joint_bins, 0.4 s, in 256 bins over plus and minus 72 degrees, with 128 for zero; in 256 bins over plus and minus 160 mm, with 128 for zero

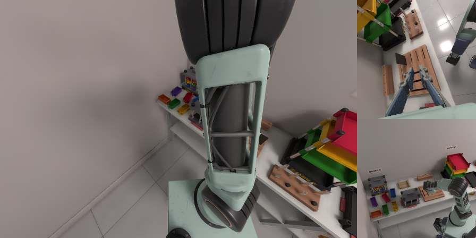R joints -41 20 -55 134 -29 41 -26, 309 -203 135, -18 -55 -82, -63 70 -34, 18. Torso joints 340. Base. Camera -4 131 649, 63 -3 -78, -6 -100 0

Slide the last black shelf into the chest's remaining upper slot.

173 137 140 104 147 135 75 33 126 128 128 128
